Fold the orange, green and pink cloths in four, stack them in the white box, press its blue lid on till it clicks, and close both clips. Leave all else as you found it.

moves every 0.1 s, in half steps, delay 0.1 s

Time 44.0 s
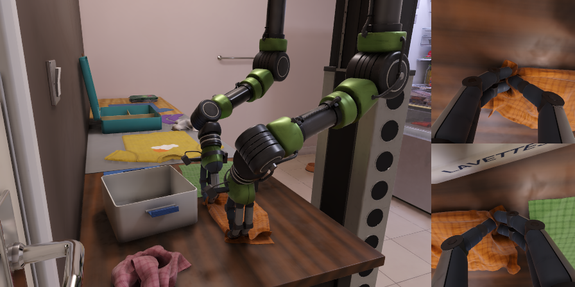C516 R497601458495600498466500594000t500483643i512495643m488497643e549512533 L513601411495600498467500594000t500516643i512505644m488504642e592512433

hold
hold
L503500499
hold
hold
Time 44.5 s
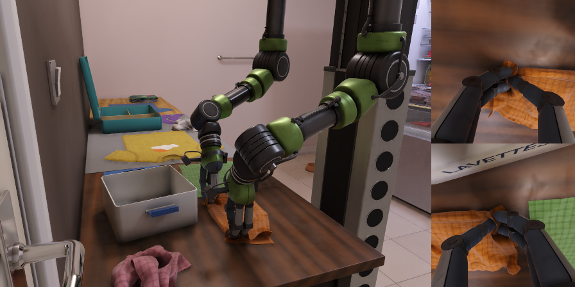C516 R497601458495600498466500594000t500483643i512495643m488497643e549512533 L513601411495600498467500594000t500516643i512505644m488504642e592512433

hold
R499504504t500522490i500489493m500489493 L502504497t500479490i500514491m500510494
R497506508t500514496i500501499m500501499 L503506495t500488496i500500497m500498499
R495506514t500503501i500516503m500515503 L506504487t500498501i500484501m500484503
R495502521t500499502i500521503m500519503 L509502480t500502502i500479502m500479504
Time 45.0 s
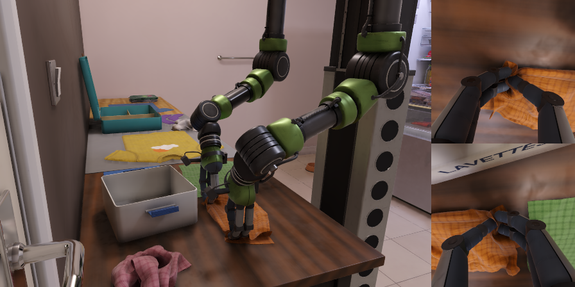C516 R496602459495600498466501594000t500483644i512499644m488501644e549512533 L513602410495600498467500594000t500515643i512500644m488500643e591512433

R493500529i500520503m500519503 L511500473t500503503i500479503m500480504
R492498533i500511501m500511501 L513500470i500489502m500490502
R492498533i500504500m500504500 L513500470i500496501
R491494530t500508498 L512496472t500493498
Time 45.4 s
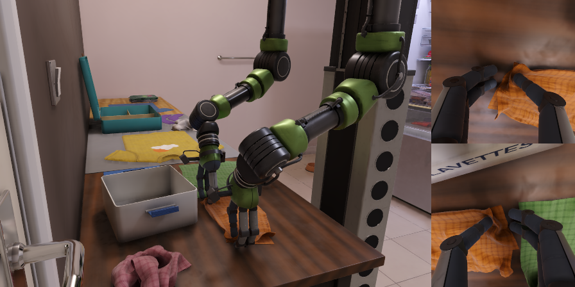C516 R495602463495600497466501594028t500472648i512517646m488518646e550512534 L515601406494600499467499594028t500528648i512482647m488483646e591512433

R494476523t500513497m500499500 L509480477t500488497i500501500
R500456514t500516496 L506460487t500485496
R520436513503500499500t500519495 L519436501497504498500t500481496
R546428517504500498500t500522494 L540426515498512496500t500478494
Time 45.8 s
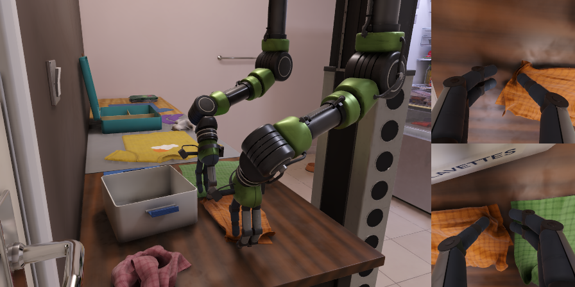C516 R495596464496600497467501594030t500470648i512517646m488517646e553512536 L516597405495600499468499595031t500531648i512483647m488483646e592512434

R584444523505500496500t500524493 L573440535497524493500t500476493
R615466527505500496500t500525492 L599462550497534491500t500475492
R625486529503500495500t500525492 L609482557496538488500t500475492
R619494528503500495500t500524492 L603492555498536489500t500477492
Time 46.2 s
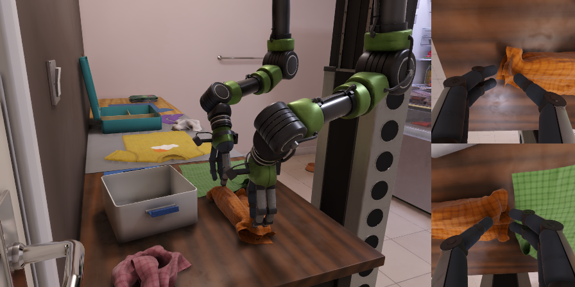C516 R510589467498600498467501594021t500479646i512517646m488517646e561511546 L529589412499600499483500599022t500522646i512483647m488483646e602510441

R598498523503500495500t500521492 L585496543497530491500t500479492
R574500519 L564498531497524493500
R544500513502500497500t500516493 L539498517
hold
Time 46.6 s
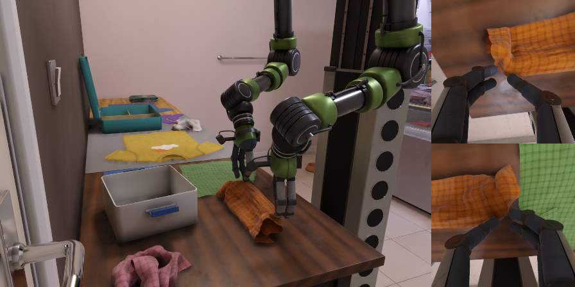C516 R524588469500600499467501594014t500486644i512517646m488517646e564509555 L541589419502600499497502600014t500514644i512483647m488483646e610507445

Rt500513494 Lt500488495
R504502508t500512495
Rt500511495 Lt500490496
Rt500510496 Lt500491496
Rt500509496 Lt500492497
Rt500508497 Lt500492497
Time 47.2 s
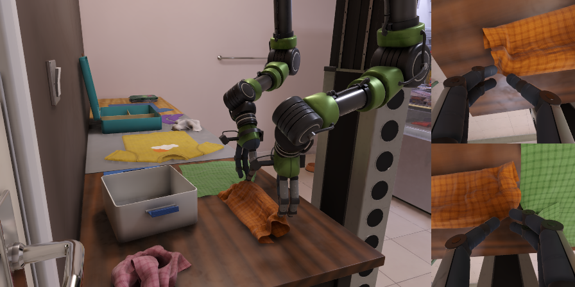C516 R524588469500600499467501594014t500486644i512517646m488517646e565509555 L542589419503600498498502600014t500514644i512483647m488483646e611507445

R497490505 L496488495t500493497
R489470502t500507497 L488470492t500493498
R484444499t500507497 L484444492498500499500t500494498
R484420499t500506498 L484418492496500499500t500494498
R498404503t500506498 L498402496491500499500t500494498
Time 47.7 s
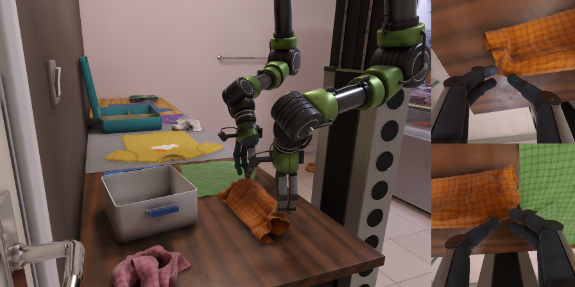C516 R523583469500600499467501594015t500485644i512517646m488517646e565509555 L540584418503600498498502600015t500515645i512483647m488483646e611507444

R517398511t500505498 L517396504488498499500t500495498
R529422515t500505498 L528420509488498497500
R529466515t500505498 L529466510495502494500t500495498
R512516508t500505498 L511516502500502493500t500495498
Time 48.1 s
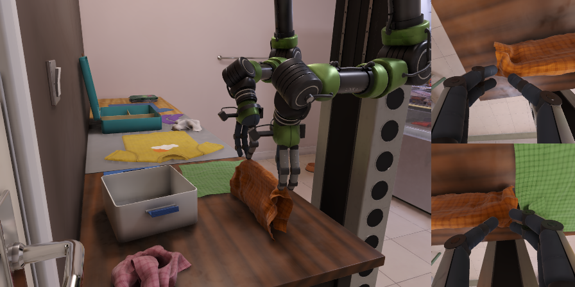C516 R524570470500600499467501594016t500484645i512517646m488517646e567508558 L541570419503600494498507600016t500516645i512483647m488483646e615506446

R483554496 L482554490507502497500t500496498
R454572486t500504498 L454572479509502501500
R434578477t500504499 L434578472508500503500t500496499
R423576474 L424576470505500503500t500496499
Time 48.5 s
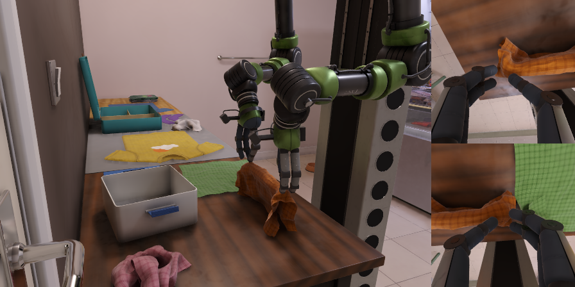C516 R522577469501600500467501594017t500483645i512517646m488517646e565509554 L539577418505600496499504600016t500517645i512483647m488483646e609508443

R419574474 L419574469
R419572474t500504499 L421572471t500497499
R420572475 L421572471501500503500
R425568476 L425566471
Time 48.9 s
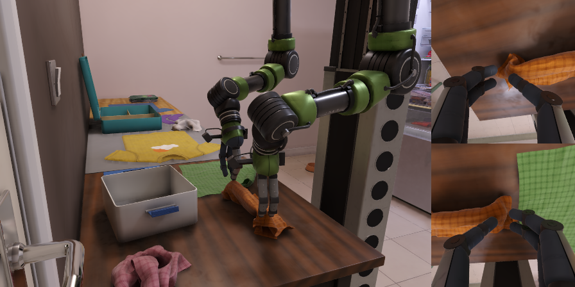C516 R509589464501600500467501594017t500483645i512517646m488517646e558511542 L526589413504600498499502600017t500517645i512483647m488483646e596511435

R431558477t500503499 L432558476
R440548481 L442546478t500498499
R451538486 L452536482
R465526491 L466526486t500498500
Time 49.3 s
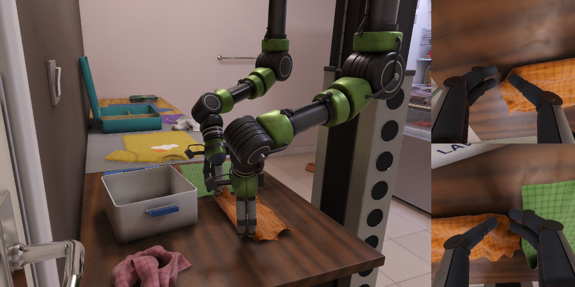C516 R498598461501600500467500594017t500483645i512517646m488517646e549512533 L516599409504600498499502600017t500517645i512483647m488483646e585512429

L478514493
R492506497t500503499
hold
hold
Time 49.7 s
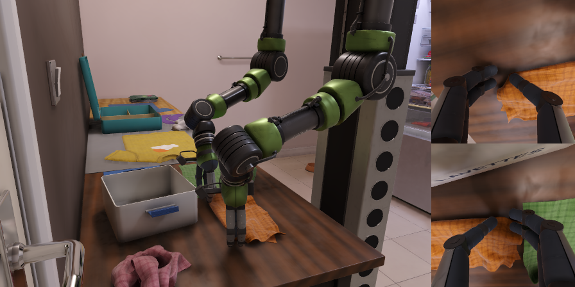C516 R495601460501600500467500594017t500483645i512517646m488517646e547512531 L512601408503600498499502600018t500518646i512483647m488483646e582512427

Rt500502499 Lt500497499
R501498503t500497499i500504500m500505500 Lt500501499i500496500m500496500
R501496503t500487499i500513500m500513500 L503496499t500511499i500488500m500488500
R501492503t500482499i500515500m500515500 L503494499t500518499i500485500m500485500
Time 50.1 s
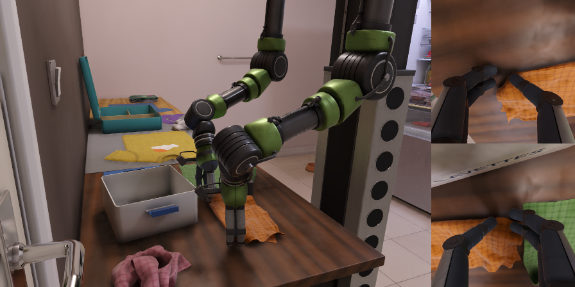C516 R495601460500600500467500594026t500479645i512521646m488521646e547512531 L512601408503600498499502600024t500520645i512479647m488479647e582512427

R502490501t500485500 L502490501i500488500
R502488501t500493501i500506500 L502488501t500508500
R502486501t500499501 L501486503t500502501
R502482501 L502482501
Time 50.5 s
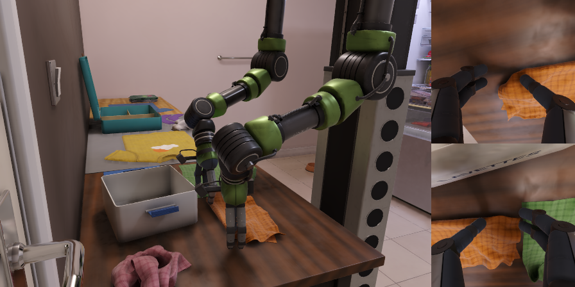C516 R495599460500600500467500594050t500465645i512532646m488532646e548512531 L512599408503600498499502600050t500535645i512468647m488468647e582512428

R502468501 L502466501t500499500
R502450501 L502448501t500499500
R502440501 L502438501
R502440501 L502440501
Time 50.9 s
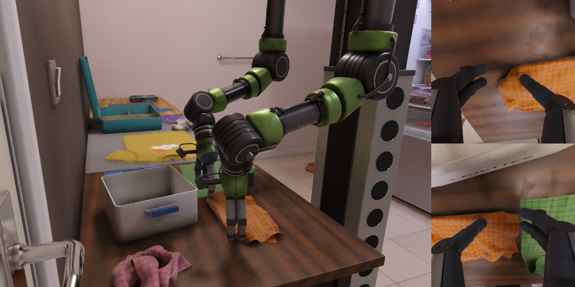C516 R495593460500600500467500594050t500466645i512533646m488532646e549512533 L512593408503600498499502600050t500534645i512467647m488467647e584512429

R502458501 L502458501
hold
hold
hold
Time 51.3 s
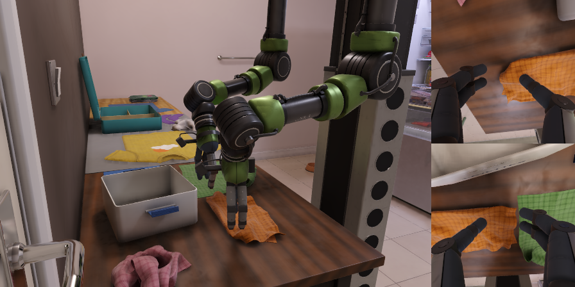C516 R495588460500600500467500594050t500466645i512533646m488532646e550512534 L512588408503600498499502600049t500534646i512467647m488467647e585512429

hold
R518500488t500505500i500495500m500496500 L515492486500492500500t500495500i500505500m500505500
R536500476 L531484468501486503500
R562502458500502500500t500505500m500496500 L553476444501474503500t500495500i500505500m500505500
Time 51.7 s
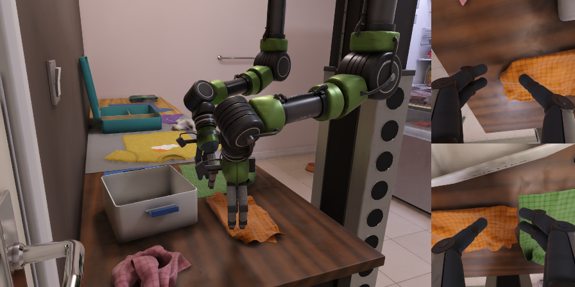C516 R497588458500600500467500594044t500469646i512530646m488530646e550512534 L513587406503600498496502600043t500531646i512470647m488470647e587512430

R581502444500504500500t500501500i500500501m500500501 L568468425502468504500
R591504436500504500500t500507498i500496499m500495499 L577466415501464503500t500490497i500508498m500507498
R591504436500504500500t500502500i500498500m500497500 L576466416501464503500t500497499i500503499m500503499
R575504447t500506499i500495499m500495499 L564470430501470503500t500492498i500506499m500506499
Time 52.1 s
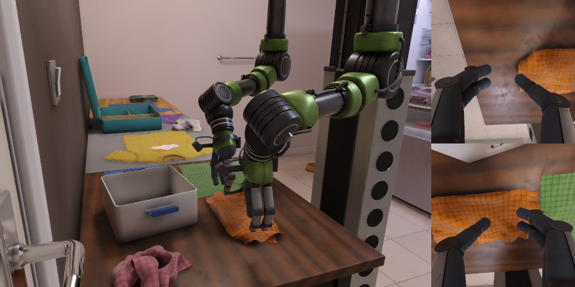C516 R510588449500600501469499595035t500474645i512527646m488527646e551512535 L525582393501600500477500597030t500524644i512476646m488476645e590512434

R559502460t500499501i500500501m500499501 L549476446499476502500t500504501i500498501m500498501
R536500476498502499500 L530486467
L516492484498492499500
Lt500502501
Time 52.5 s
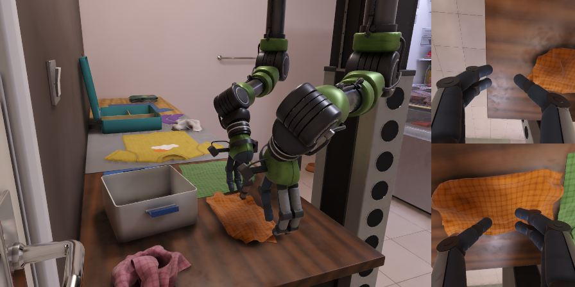C516 R517589443500600501470500595035t500474645i512526647m488526647e550512534 L530579386500600500467500594035t500527645i512475646m488475646e590512436

Li500499500
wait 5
L502498504
hold
hold
hold
R502518501
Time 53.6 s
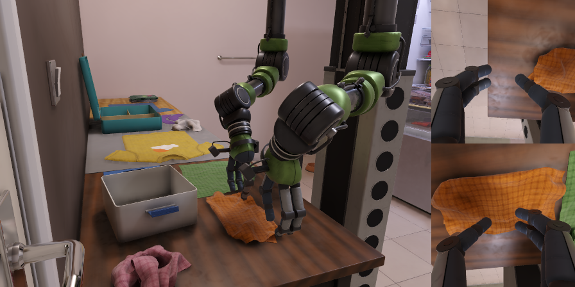C516 R518589443501600500470500595036t500473646i512527647m488526647e550512534 L531579386500600500466500594036t500527646i512474646m488474646e590512436

R502540501499498502500
R499560502
R501568503500496500500
R501562503500498500500
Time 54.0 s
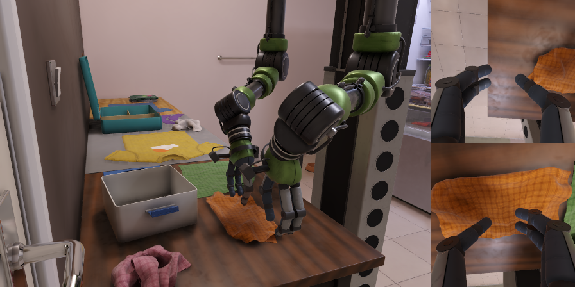C516 R517595443500600500469500595036t500473646i512527647m488526647e549512532 L531579386500600500466500594036t500527646i512474646m488474646e591512436

R502548501
R502528501
R502514501
hold
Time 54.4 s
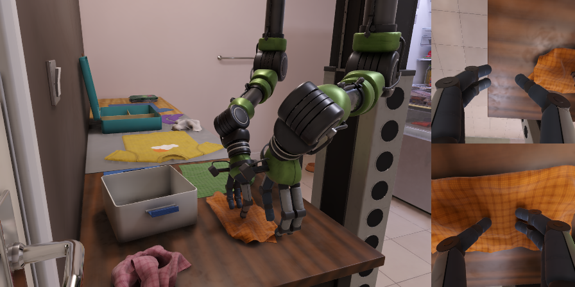C516 R517602443500600500468500595035t500474645i512526647m488526647e548512530 L531579386500600500466500594036t500527646i512474646m488474646e590512436

Rt500499500i500499500
Rm500501500
hold
Rt500504500i500495500m500495500
hold
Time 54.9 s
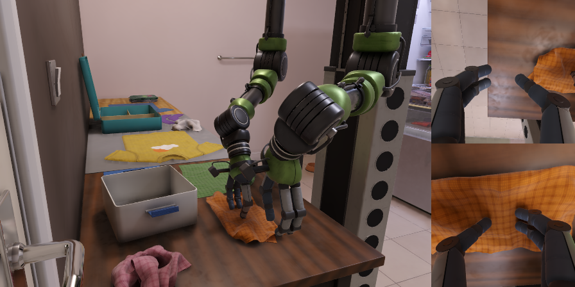C516 R517602443500600500468500595035t500474645i512526647m488525647e548512530 L531579386500600500466500594036t500527646i512474646m488474646e590512436

Rt500504500i500495500
Rt500504500i500495500m500495500
Rt500504500i500495500m500495500
Rt500504500
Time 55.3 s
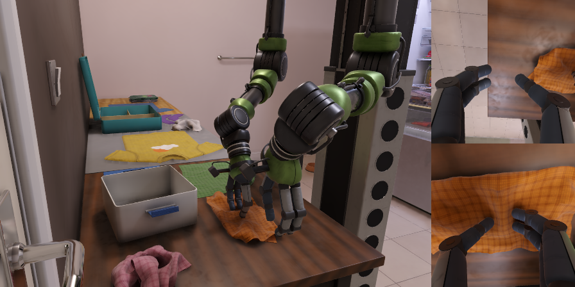C516 R517602443500600500468500595024t500478645i512520646m488519646e548512530 L531579386500600500466500594036t500527646i512474646m488474646e590512436

Rt500504500i500496500m500496500
Rt500504500i500496500m500496500
Ri500496500m500496500
Rt500504500i500496500m500496500
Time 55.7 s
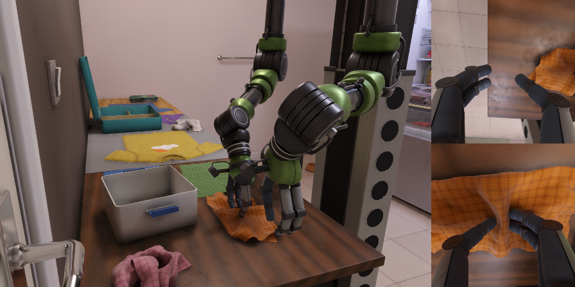C516 R517602443500600500468500595016t500482645i512516646m488515646e548512530 L531579386500600500466500594036t500527646i512474646m488474646e590512436

Ri500496501m500496501
Rt500503501i500496501m500496501
Rt500504500i500496500m500496500
Rt500504500i500495500m500495500
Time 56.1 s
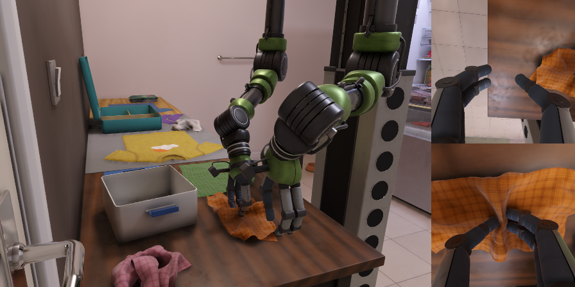C516 R517602443500600500468500595008t500486645i512511647m488511647e548512530 L531579386500600500466500594036t500527646i512474646m488474646e590512436

R502506504t500505500i500495500m500495500
Ri500495500m500495500
Rt500504500i500495500m500495500
Rt500504500i500495500m500495500
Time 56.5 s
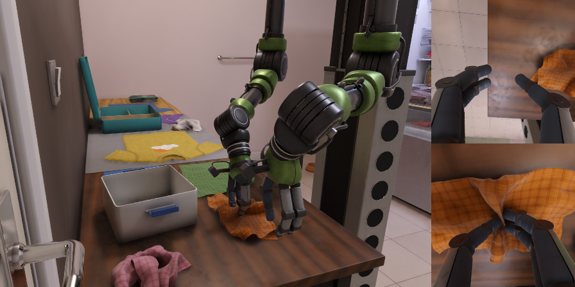C516 R517602443500600500468500595000t500489645i512507647m488506647e548512530 L531579386500600500466500594036t500527646i512474646m488474646e590512436

Rt500499500i500495500m500495500
Ri500494500m500495500
Rt500512495i500491496m500491496
Rt500523489i500484491m500484491
Rt500531482i500478487m500479487
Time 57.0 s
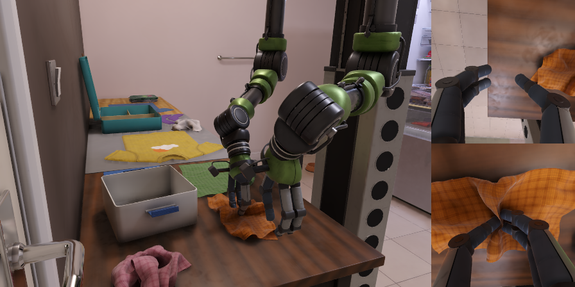C516 R517602443500600500468500595000t500489646i512503647m488503647e548512530 L531579386500600500466500594036t500527646i512474646m488474646e590512436

hold
R502494504494500498500
R501472506483500493500
R501446506469500489500i500479487
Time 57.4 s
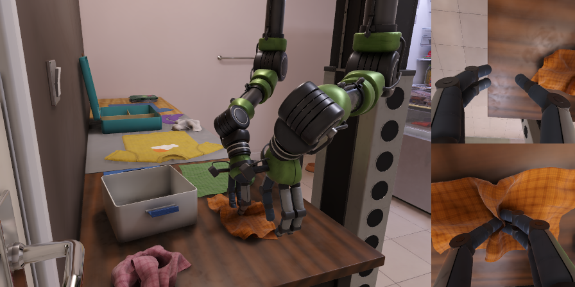C516 R517602443501600499468502595000t500490645i512504647m488503646e549512531 L531579386500600500466500594036t500527646i512474646m488474646e590512436

R500424507459500486500t500528483
R500408507454500486500
R500396507452500485500
R499378504459500486500
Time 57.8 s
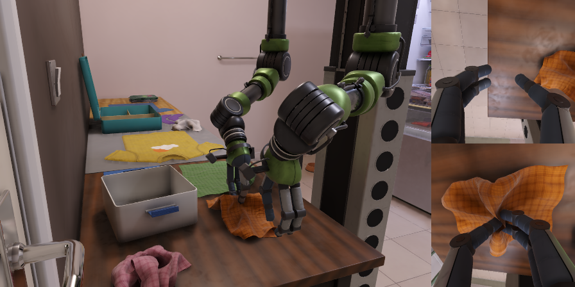C516 R517590443508597477469524592000t500491645i512504646m488503646e555512540 L531579386500600500466500594036t500527646i512474646m488474646e591512436

R501358503468500490500
R497342498480500494500 L500500500
R493336493
R475350473497496498500
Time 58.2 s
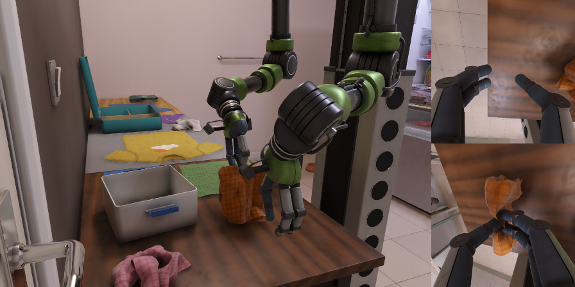C516 R517567443513591461471541586000t500491645i512504646m488503646e560511545 L531579386500600500466500594036t500527646i512474646m488474646e590512436

R449378446498492499500
R424416420500490500500
R405452402500488500500
R395476390500488500500
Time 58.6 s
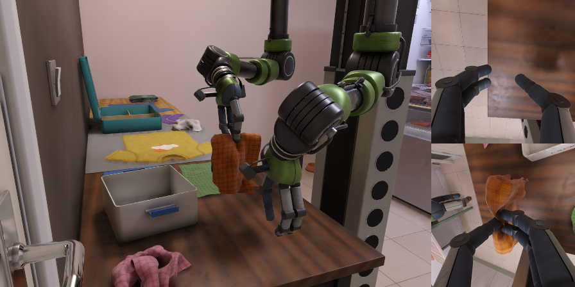C516 R509549434515591460468542585000t500491645i512504646m488503646e549512533 L531579386500600500466500594036t500527646i512474646m488474646e590512436

R391488387500486500500
R394492389500486500500
R398492394500488500500
R410494408499490502500
